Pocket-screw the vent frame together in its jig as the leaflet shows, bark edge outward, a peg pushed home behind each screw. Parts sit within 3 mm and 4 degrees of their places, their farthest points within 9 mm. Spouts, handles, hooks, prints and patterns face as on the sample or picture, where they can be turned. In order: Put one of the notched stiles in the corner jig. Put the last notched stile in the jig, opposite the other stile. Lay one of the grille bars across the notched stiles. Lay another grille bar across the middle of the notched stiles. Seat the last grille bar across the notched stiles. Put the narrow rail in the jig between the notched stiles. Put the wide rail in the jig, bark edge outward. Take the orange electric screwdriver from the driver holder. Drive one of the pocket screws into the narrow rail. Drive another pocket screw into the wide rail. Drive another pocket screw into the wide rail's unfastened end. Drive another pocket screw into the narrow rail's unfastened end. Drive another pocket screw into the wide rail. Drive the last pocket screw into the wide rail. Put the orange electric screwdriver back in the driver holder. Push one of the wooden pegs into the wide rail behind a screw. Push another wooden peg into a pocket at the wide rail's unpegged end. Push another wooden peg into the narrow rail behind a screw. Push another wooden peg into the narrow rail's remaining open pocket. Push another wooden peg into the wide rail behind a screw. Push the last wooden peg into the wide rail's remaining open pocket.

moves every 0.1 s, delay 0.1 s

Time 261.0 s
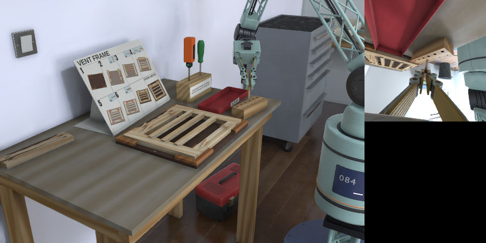C524 R565624636496550413600497493007e607484659

R459493478516504494500
R458495478517506495500
R458495477517507496500
R457495477517508497500
R457493476517509498500
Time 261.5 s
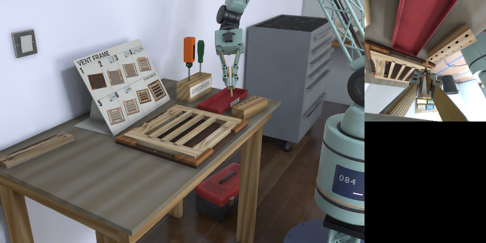C524 R545622625497572431598489484007e602470632

R456494475517509498500
R457496476517508498500
R458499477517507497500
R458503478517507497500
R457508478517506497500
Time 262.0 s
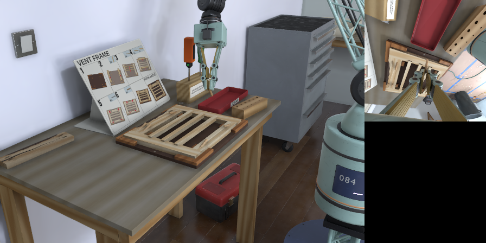C524 R522621612497590457594488469007e599463607

R456512481516505495500
R455514483515505493500
R453515484515505493500
R453516483516505494500
R452516483517505496500
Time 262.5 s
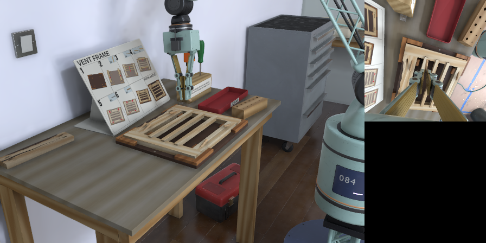C524 R497627603508598484589486457007e580470593

R452515482517506499500
R454514482516505501500
R458514483515505503500
R471515490511503503500
R486514499507501503500
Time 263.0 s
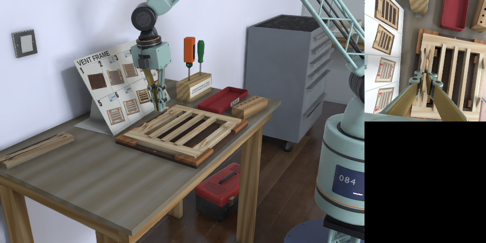C524 R475635594511599511584496446007e562482578

R498511507
R505509510500500502500
R505505509
R503503504
hold
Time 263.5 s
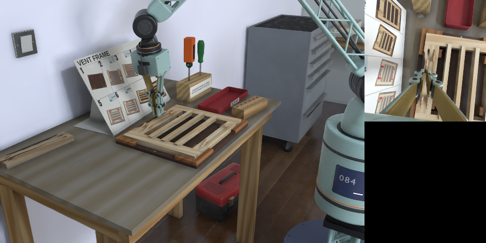C524 R476639597508599512584500446007e562482579

hold
hold
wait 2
R503501504
R506502508
R507503511
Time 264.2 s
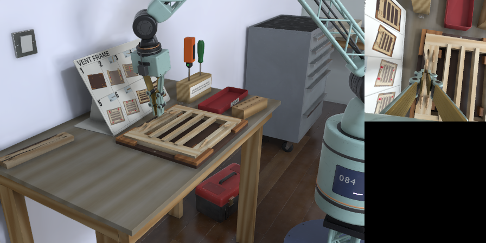C524 R477639598508599513584500446007e562482580

R508504512499500500500
R507504512498500501500
R506502510498500502500
R506501508497500502500
R505502507497500502500
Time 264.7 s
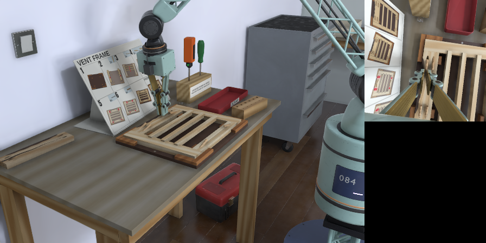C524 R480641604506599510584500446007e565480584

R505502508497500501500
R505502508498500501500
R504501507
R503501505
hold
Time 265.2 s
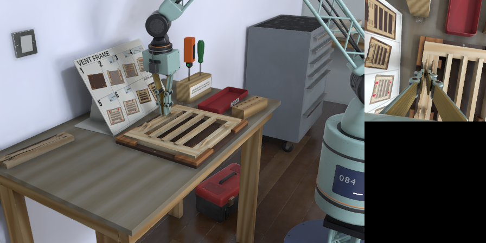C524 R482642607503600505584500446007e566479587

hold
R501500502
R500499500501500499510
R499499501501500499507
R498497502
R499490500
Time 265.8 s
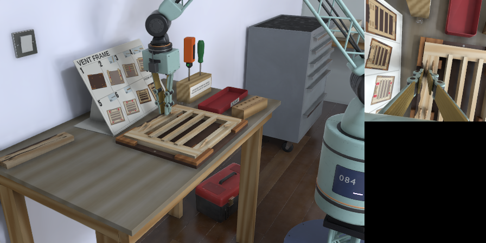C524 R482642608504600505584500446014e566479588

R500479499501500500540
R500468499500500500540
R500461500500500499540
R500457501500500499540
R500456500500500500530
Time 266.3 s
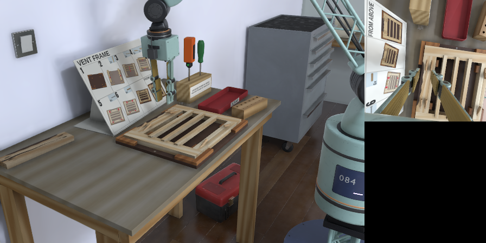C524 R482624607504600506584500446054e574473586

R500457500
R499460500
R499468500
R500477500
R500488500
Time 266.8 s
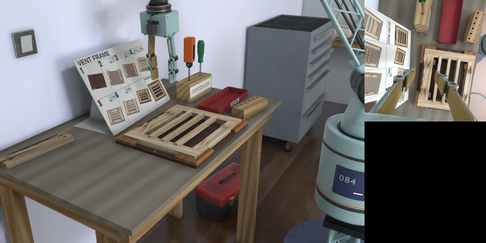C524 R482605607503600506584501446070e583467584

hold
R500500500
R500500500
hold
hold
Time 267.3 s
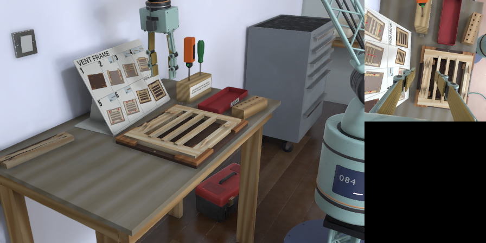C524 R482604607504600506584500446070e583467584

hold
hold
hold
hold
hold
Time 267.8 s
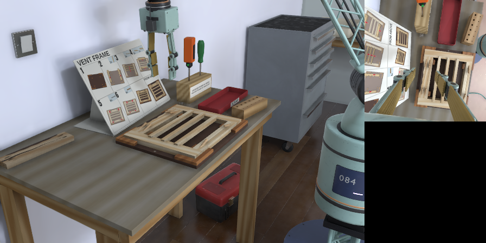C524 R482604607504600506584500446070e583467584

hold
hold
hold
hold
hold
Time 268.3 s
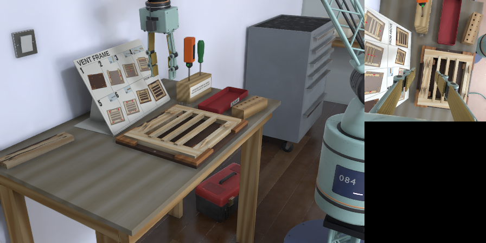C524 R482604607504600506584500446070e583467584

done
